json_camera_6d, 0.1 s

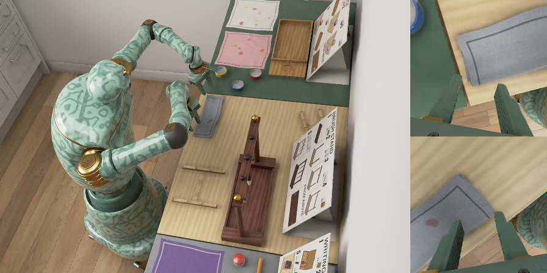R -47 -50 2010, 31 63 71, -66 68 -31, 39. L 9 -220 2131, 32 63 71, -65 69 -32, 42. Base. Camera 1627, -12 -60 -79
{"right": {"position": [-0.047, -0.050, 2.010], "rotation": [0.681, 0.371, -0.632, -0.663, 0.680, -0.315], "gripper": 0.039}, "left": {"position": [0.009, -0.220, 2.131], "rotation": [0.687, 0.364, -0.628, -0.654, 0.686, -0.318], "gripper": 0.042}, "base": [0.000, 0.000, 0.000]}

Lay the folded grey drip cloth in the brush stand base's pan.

{"right": {"position": [-0.047, -0.051, 2.009], "rotation": [0.767, 0.255, -0.588, -0.549, 0.735, -0.397], "gripper": 0.044}, "left": {"position": [0.010, -0.221, 2.131], "rotation": [0.774, 0.247, -0.583, -0.541, 0.736, -0.407], "gripper": 0.042}, "base": [0.000, 0.000, 0.000]}
